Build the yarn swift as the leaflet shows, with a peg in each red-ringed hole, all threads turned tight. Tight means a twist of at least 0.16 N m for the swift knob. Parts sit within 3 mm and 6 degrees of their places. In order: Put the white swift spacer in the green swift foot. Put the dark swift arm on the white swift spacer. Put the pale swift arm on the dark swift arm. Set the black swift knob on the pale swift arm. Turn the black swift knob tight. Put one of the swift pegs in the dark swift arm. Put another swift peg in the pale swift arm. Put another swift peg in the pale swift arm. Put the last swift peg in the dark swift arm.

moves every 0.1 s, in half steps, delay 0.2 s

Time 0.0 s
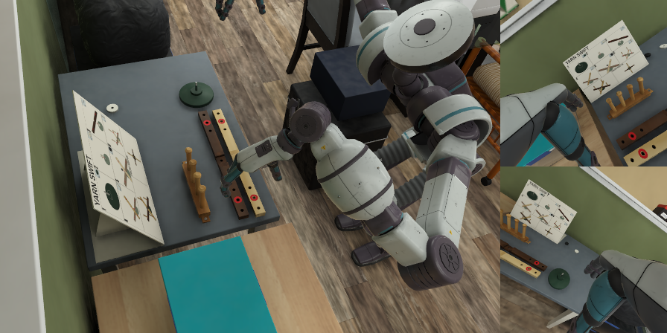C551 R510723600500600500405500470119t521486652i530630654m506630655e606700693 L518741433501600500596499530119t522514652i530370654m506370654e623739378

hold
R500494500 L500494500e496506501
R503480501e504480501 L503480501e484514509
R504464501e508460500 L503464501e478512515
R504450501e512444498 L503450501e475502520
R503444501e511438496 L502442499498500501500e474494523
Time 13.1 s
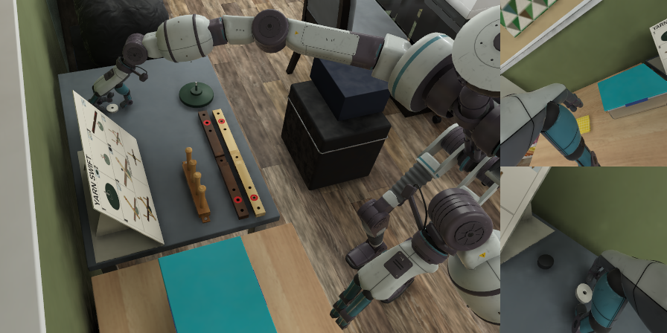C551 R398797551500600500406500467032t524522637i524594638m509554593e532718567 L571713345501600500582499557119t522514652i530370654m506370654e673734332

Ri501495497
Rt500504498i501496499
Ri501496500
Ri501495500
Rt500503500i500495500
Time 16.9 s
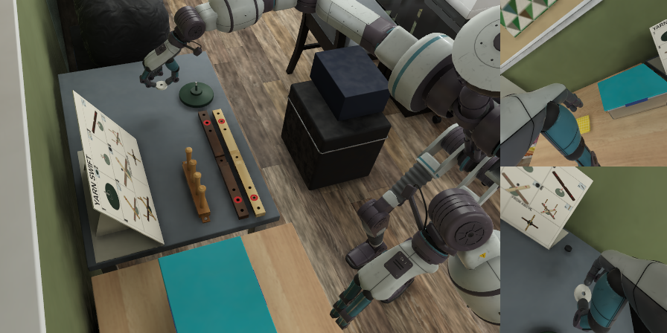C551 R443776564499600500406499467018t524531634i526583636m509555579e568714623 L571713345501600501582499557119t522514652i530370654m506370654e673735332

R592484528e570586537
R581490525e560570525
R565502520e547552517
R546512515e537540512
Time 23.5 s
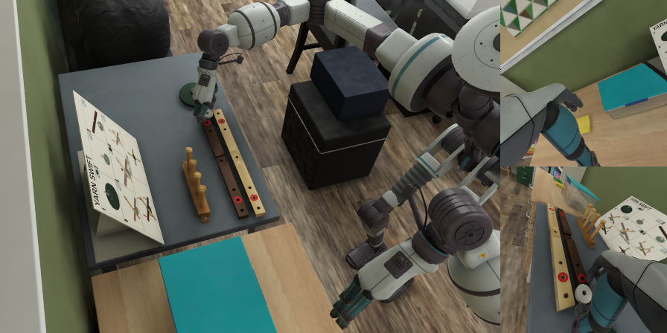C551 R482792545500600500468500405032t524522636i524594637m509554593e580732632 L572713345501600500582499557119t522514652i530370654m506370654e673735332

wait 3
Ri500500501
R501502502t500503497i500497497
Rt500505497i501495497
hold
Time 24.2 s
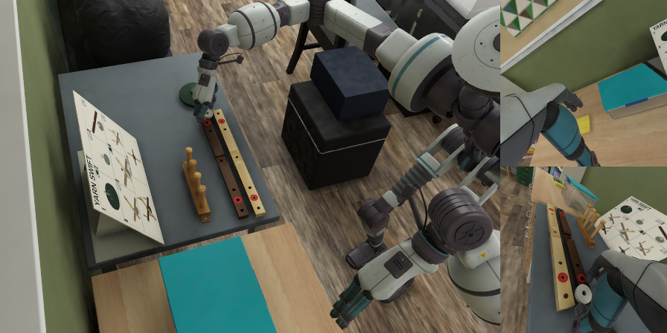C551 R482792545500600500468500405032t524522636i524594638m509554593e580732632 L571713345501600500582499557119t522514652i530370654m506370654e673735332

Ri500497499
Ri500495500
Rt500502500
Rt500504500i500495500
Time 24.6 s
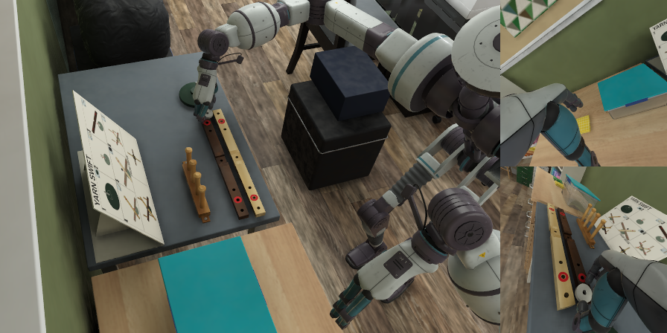C551 R482792546500600500468500405025t524527633i525589635m509554593e580733632 L571713345501600500582499557119t522514652i530370654m506370654e673735332

Rt500504500i500495500
Rt500504500i500495500
Rt500499500i500499500
Rt500501499i500498499m500500499
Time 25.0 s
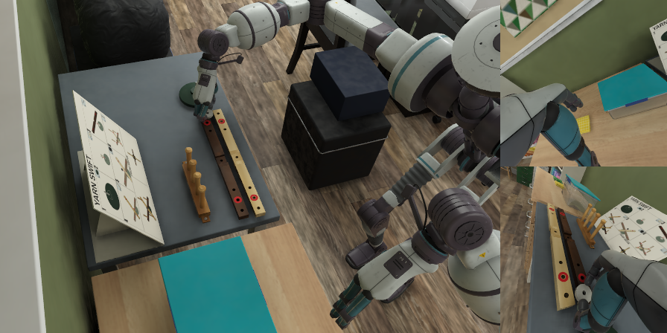C551 R482792546500600500468500405019t524530633i525583636m509554593e580733632 L571713345501600500582499557119t522514652i530370654m506370654e673735332

Rt501503498i501497498m500499496
R500502500
Rt501504499i501495499m500500496
R500504500m500500496
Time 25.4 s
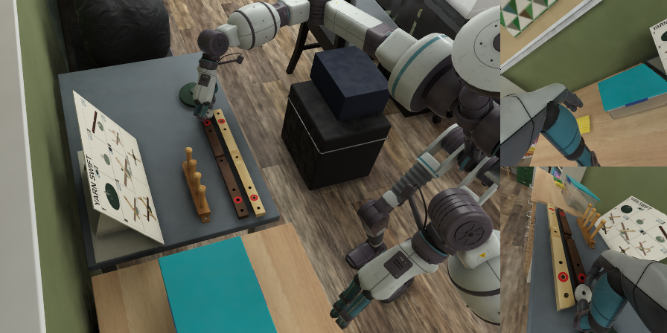C551 R482792546500600500468500405018t524530633i526583635m509554590e580733632 L571713345501600500582499557119t522514652i530370654m506370654e673735332

Rm500500496
R500504500m500500496
hold
Rm500500496
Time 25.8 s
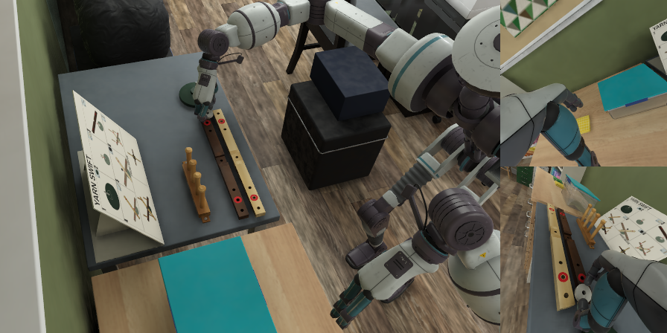C551 R482792546500600500468500405017t524531634i526583636m509554585e580732632 L572713345501600500582499557119t522514652i530370654m506370654e673735332

hold
hold
R500498500m500501498
R500492500
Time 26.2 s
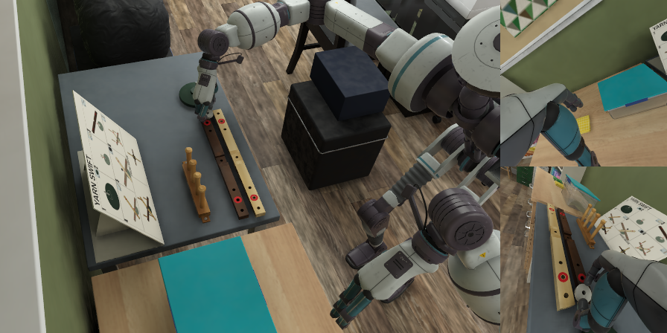C551 R482792546500600500468500405017t524531634i526583636m509554581e580732632 L572713345501600500582499557119t522514652i530370654m506370654e673735332

R500484500
R500476500
R497462505500502500500
R493452513500506500500
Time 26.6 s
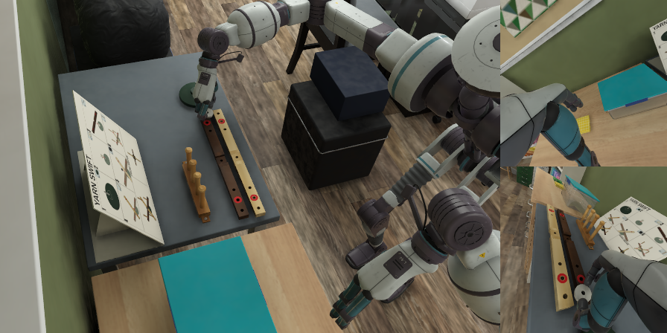C551 R482790546500600500468500405018t525531634i526583636m509555579e580733632 L571713345501600500582499557119t522514652i530370654m506370654e673735332

R487450527500516500500
R482456543500524500500
R478464557500530500500
R473472563500534500500
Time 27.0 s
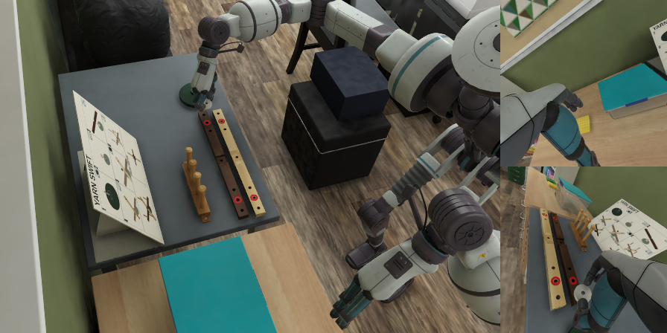C551 R480781550500600500461500408018t525531634i526583636m509555579e582734633 L571713345501600501582499557119t522514652i530370654m506370654e673735332

R473478563500534500500
R473480561500534500500e517514507
R475484556503530501500e515504508
R479492548503526501500e513504507
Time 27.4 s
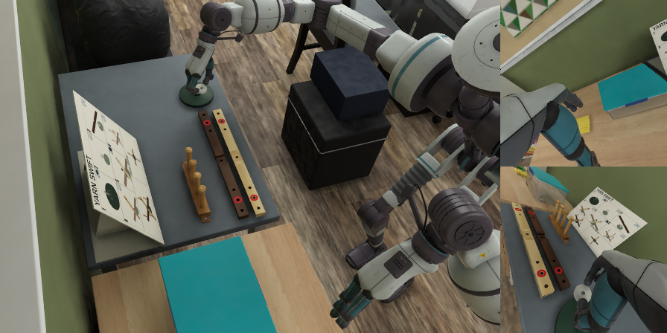C551 R475775562500600499440499420018t525531634i526583636m509555579e586740634 L571713345501600501582499557119t522514652i530370654m506370654e673735332

R484502536503522501500
R490510528500516500500
R493514517500510500500
R497518509
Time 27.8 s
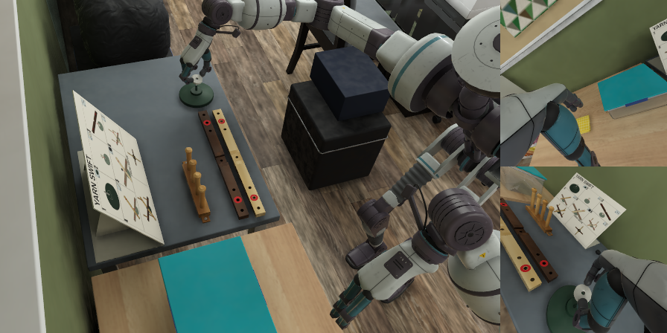C551 R471774572500600500427500432018t525531634i526583636m509555579e589741636 L571713345501600501582499557119t522514652i530370654m506370654e673735332

R499514503
R500508500
hold
hold
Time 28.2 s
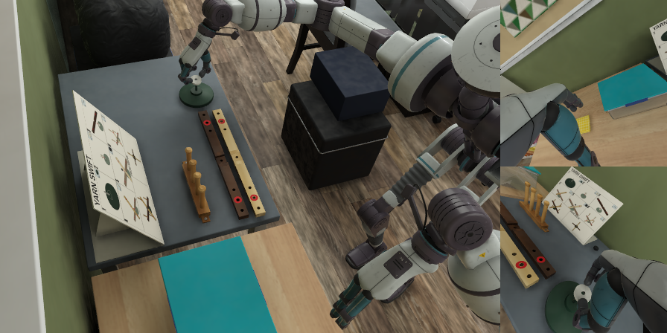C551 R470777574500600499425500434018t525531634i526583636m509555579e590743636 L571713345501600500582499557119t522514652i530370654m506370654e673735332

Rt499503498m500501499
hold
hold
R500502500497500499500
R499502503492500494500
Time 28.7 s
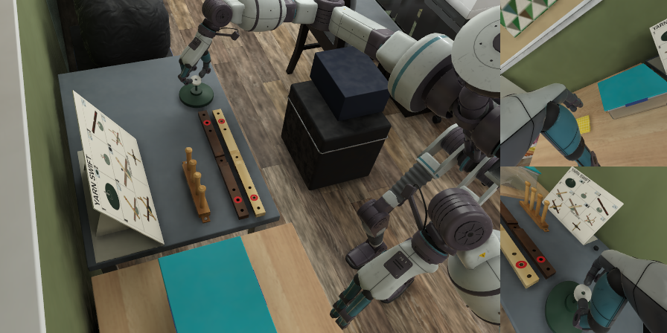C551 R470777573500600499425500434018t525531634i526583636m509556578e590743636 L571713345501600500582499557119t522514652i530370654m506370654e673735332

R499504504489500491500
R499502504486500490500
R499502504486500490500
R497502505487502491500
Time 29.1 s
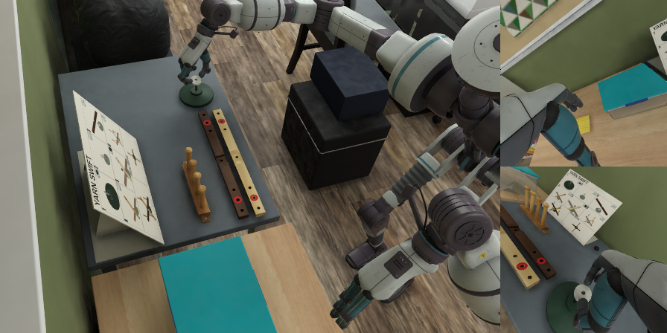C551 R470778574504600495425499434018t525531634i526583636m509556578e589743636 L571713345501600500582499557119t522514652i530370654m506370654e673735332

R499506503489502493500
R500512500
R500512500
R500512500
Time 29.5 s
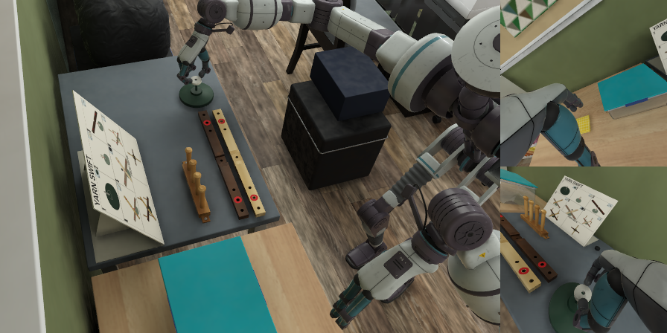C551 R470778574510599486424498435018t525531634i526583636m509556578e588742635 L571713345501600500582499557119t522514652i530370654m506370654e673735332

R500512500
R500512500
R500512500
R500512500
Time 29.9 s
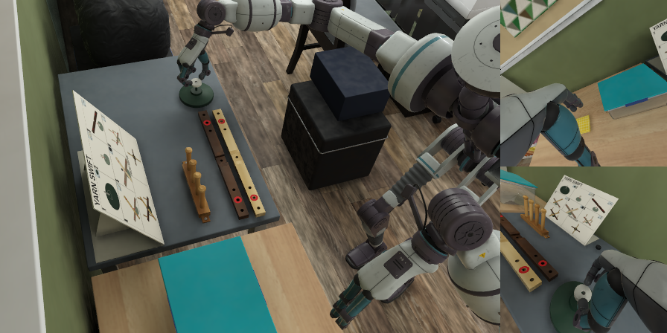C551 R470781574510598485424498435018t525531634i526583636m509556578e588743635 L571713345501600500582499557119t522514652i530370654m506370654e673735332

R500512500
R500512500
R500516500
R500518500
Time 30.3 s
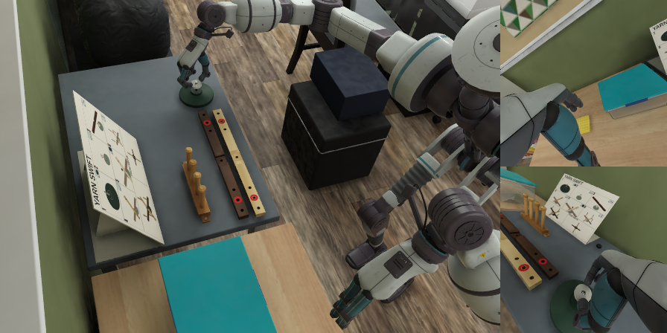C551 R470783574510598485424498435018t525531633i526583636m509556578e588743635 L572713345501600500582499557119t522514652i530370654m506370654e673735332

R500522500
R497492499
hold
hold
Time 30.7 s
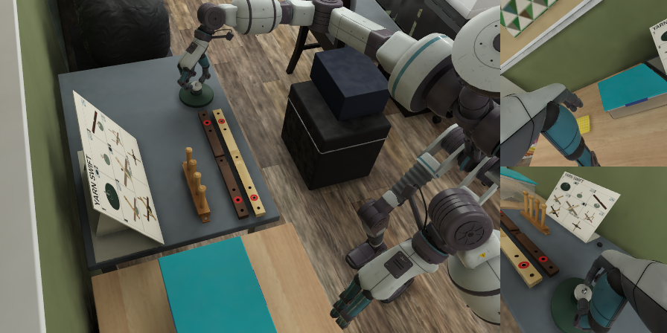C551 R470786574510598485424498435018t524531634i526583636m509556578e589744635 L571713345501600500582499557119t522514652i530370654m506370654e673735332

hold
hold
hold
R501502497
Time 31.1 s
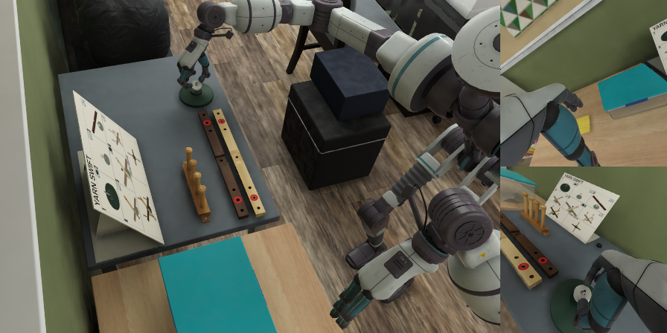C551 R470784574510598485424498435018t524531634i526583636m509556578e589744635 L571713345501600500582499557119t522514652i530370654m506370654e673735332

R501506497500498500500
R501510497
R499512498
R499512498
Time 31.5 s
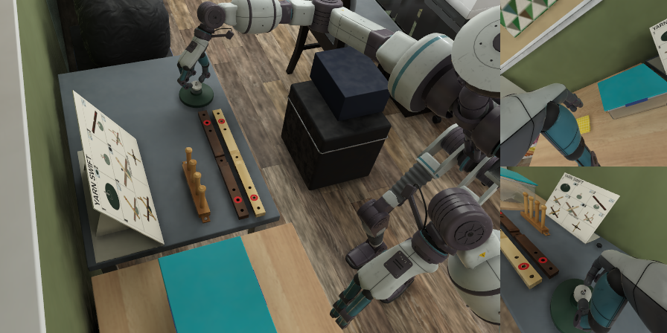C551 R470784574510598485425498434018t524531634i526583636m509556578e589744635 L571713345501600500582499557119t522514652i530370654m506370654e673735332

R499512498
R501514497
R499514498
R499514498
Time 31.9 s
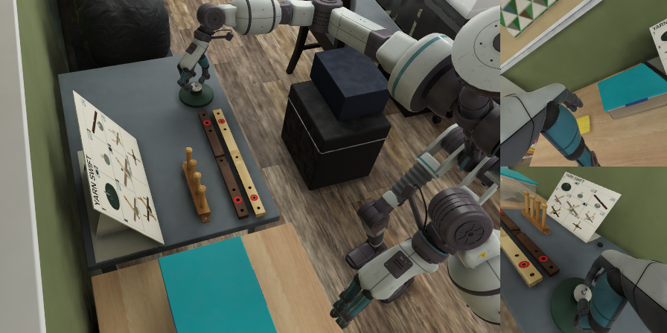C551 R470786574510598485425498434018t524531634i526583636m509556578e589744635 L572713345501600500582499557119t522514652i530370654m506370654e673735332

R499514498
R502512499
hold
R499504498
